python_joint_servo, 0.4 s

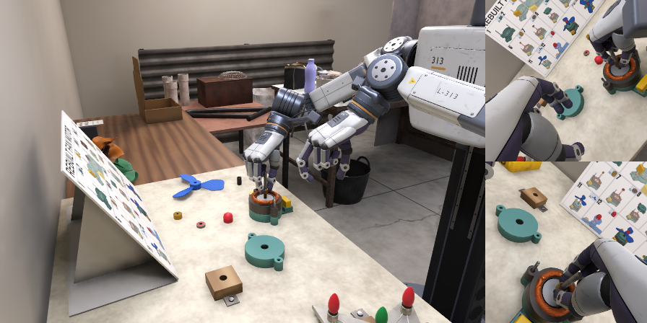R joints 49 36 -52 106 41 -72 42, 589 -105 76, 2 14 -99, 97 26 6, 2, tips 15 35 124, 16 59 126, 7 44 68, -10 42 60, -21 40 54. L joints 80 34 -76 115 54 -81 59, 528 46 162, 0 0 -100, -94 34 0, 50, tips 15 -14 124, 24 -80 125, 6 -80 125, -10 -40 66, -21 -40 59. Torso joints 666. Base. Camera 942 578 462, -36 -85 -38, -92 40 -2
right.servo_j([0.862, 0.631, -0.900, 1.850, 0.717, -1.259, 0.726])
right.gripper.move(0.002)
right.move_thumb(0.015, 0.035, 0.124)
right.move_index(0.016, 0.059, 0.126)
right.move_middle(0.007, 0.044, 0.068)
right.move_ring(-0.010, 0.042, 0.060)
right.move_little(-0.021, 0.040, 0.054)
left.servo_j([1.388, 0.600, -1.326, 2.013, 0.939, -1.422, 1.025])
left.gripper.move(0.050)
left.move_thumb(0.015, -0.014, 0.124)
left.move_index(0.024, -0.080, 0.125)
left.move_middle(0.006, -0.080, 0.125)
left.move_ring(-0.010, -0.040, 0.066)
left.move_little(-0.021, -0.040, 0.059)
torso.move(0.666)
base.move(0.000, 0.000, 0.000)

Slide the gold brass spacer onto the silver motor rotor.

right.servo_j([0.833, 0.629, -0.909, 1.832, 0.692, -1.220, 0.722])
right.gripper.move(0.000)
right.move_thumb(0.016, 0.040, 0.123)
right.move_index(0.017, 0.054, 0.124)
left.servo_j([1.387, 0.599, -1.326, 2.010, 0.939, -1.420, 1.023])
left.move_thumb(0.015, -0.015, 0.124)
left.move_index(0.024, -0.079, 0.125)
left.move_ring(-0.010, -0.040, 0.065)
left.move_little(-0.022, -0.040, 0.058)
